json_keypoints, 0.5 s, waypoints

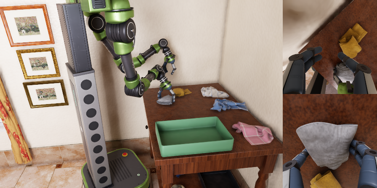R 482 -34 784, 3 -6 -100, -52 85 -7, 99, tips 0 -58 146, 12 58 147, -12 58 147. L 608 123 932, 3 10 -99, 37 -93 -8, 40, tips 0 29 146, 12 -28 147, -12 -28 146. Base. Camera -327 -1252 1542, 39 81 -43, 89 -46 -5
{"right": {"points": [477.8, -26.7, 904.1, 512.7, -84.4, 788.4, 450.5, 16.6, 780.3], "thumb": [0.0, -57.9, 146.3], "index": [11.5, 58.4, 147.3], "middle": [-11.5, 57.9, 147.3]}, "left": {"points": [604.0, 111.0, 1051.7, 618.9, 95.6, 929.8, 596.7, 151.4, 934.9], "thumb": [0.0, 29.4, 145.8], "index": [11.5, -28.1, 146.9], "middle": [-11.5, -27.8, 146.5]}, "base": [0.0, 0.0, 0.000]}

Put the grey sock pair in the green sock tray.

{"right": {"points": [477.6, -26.5, 902.5, 495.8, -56.3, 784.8, 468.5, -12.0, 780.9], "thumb": [0.0, -19.0, 141.1], "index": [11.5, 25.9, 145.0], "middle": [-11.5, 26.2, 145.0]}, "left": {"points": [604.3, 111.2, 1051.5, 619.0, 95.7, 929.7, 596.9, 151.3, 934.8], "thumb": [0.0, 29.5, 145.8], "index": [11.5, -28.2, 146.8], "middle": [-11.5, -27.9, 146.4]}}
